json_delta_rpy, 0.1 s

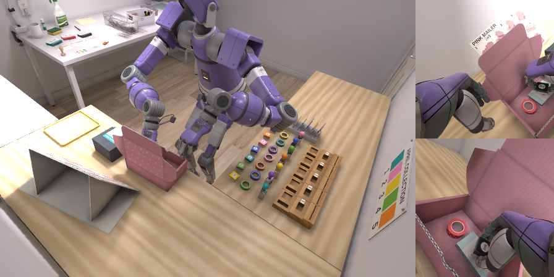R 517 108 46, 3 2 -100, 88 47 3, 29, tips 14 25 124, 24 68 125, 6 69 125, -10 43 56. L 475 281 195, 5 -1 -100, -100 8 -5, 31, tips 15 -24 124, 24 -70 125, 7 -70 125, -10 -40 66. Base. Camera 932 670 838, -60 -41 -69, -63 77 9

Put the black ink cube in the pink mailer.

{"right": {"position": {"x": 0.1, "y": 0.0, "z": -2.8}, "grip": 0.15, "thumb": {"thumb_x": 0.1, "thumb_y": -1.6, "thumb_z": 1.0}, "index": {"index_x": 0.0, "index_y": 1.0, "index_z": 0.5}}}
